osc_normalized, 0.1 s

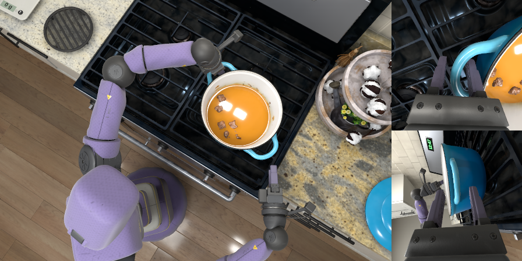R 510 23 161, 29 93 -22, 8 -25 -96, 37. L 442 380 139, 33 10 -94, 28 -96 0, 30. Camera 284 36 999, 5 18 -98, 97 -23 0

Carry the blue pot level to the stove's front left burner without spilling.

[-0.002, 0.016, -0.003, 0.000, 0.000, 0.000, -0.09, -0.010, -0.007, 0.026, -0.039, -0.048, 0.002, 0.12]
